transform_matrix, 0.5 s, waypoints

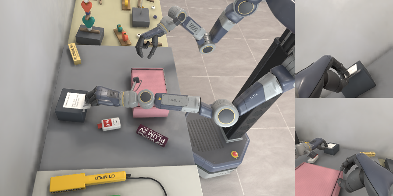R 545 -137 141, 25 58 -78, 97 -18 18, 20, tips 15 29 124, 24 65 125, 6 64 125, -10 40 66, -22 39 59. L 816 45 91, 68 -19 -71, -68 20 -71, 0, tips 15 -37 123, 24 -51 126, 6 -52 124, -10 -40 59, -21 -41 54. Base. Camera 788 624 888, -21 -56 -80, -97 22 10
right matrix: 0.032 0.967 0.253 0.545 0.796 -0.178 0.579 -0.137 0.604 0.183 -0.776 0.141; gripper: 0.020; thumb: 0.015 0.029 0.124; index: 0.024 0.065 0.125; middle: 0.006 0.064 0.125; ring: -0.010 0.040 0.066; little: -0.022 0.039 0.059
left matrix: -0.277 -0.681 0.678 0.816 -0.961 0.198 -0.195 0.045 -0.001 -0.705 -0.709 0.091; gripper: 0.000; thumb: 0.015 -0.037 0.123; index: 0.024 -0.051 0.126; middle: 0.006 -0.052 0.124; ring: -0.010 -0.040 0.059; little: -0.021 -0.041 0.054
base: 0.000 0.000 0.000

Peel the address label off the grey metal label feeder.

right matrix: 0.032 0.967 0.253 0.545 0.796 -0.178 0.579 -0.137 0.604 0.182 -0.776 0.141; thumb: 0.016 0.029 0.125; index: 0.024 0.064 0.125; middle: 0.006 0.065 0.125; ring: -0.009 0.040 0.066
left matrix: -0.276 -0.612 0.741 0.822 -0.961 0.175 -0.213 0.042 0.001 -0.771 -0.637 0.141; thumb: 0.016 -0.046 0.120; index: 0.021 -0.042 0.121; middle: 0.006 -0.049 0.123; ring: -0.011 -0.042 0.057; little: -0.021 -0.041 0.052
